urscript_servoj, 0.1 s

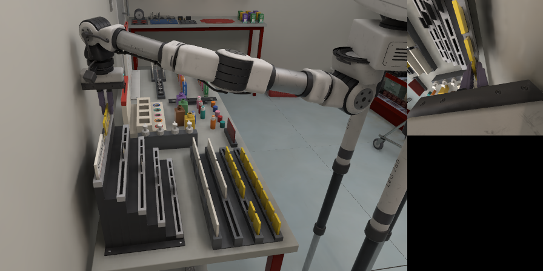R joints -23 103 93 43 79 98 57, 921 15 241, 0 0 -100, 98 22 0, 9. Torso joints 665. Base. Camera 610 822 656, 3 -86 -52, -100 -5 3
servoj([-0.4095, 1.8057, 1.6170, 0.7573, 1.3742, 1.7068, 0.9909])
rq_move(235)
set_torso([0.665])
set_base([0.000, 0.000, 0.0000])

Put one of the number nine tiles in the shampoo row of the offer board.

servoj([-0.4108, 1.8046, 1.6171, 0.7602, 1.3737, 1.7060, 0.9899])
rq_move(199)
set_base([0.000, 0.000, 0.0001])
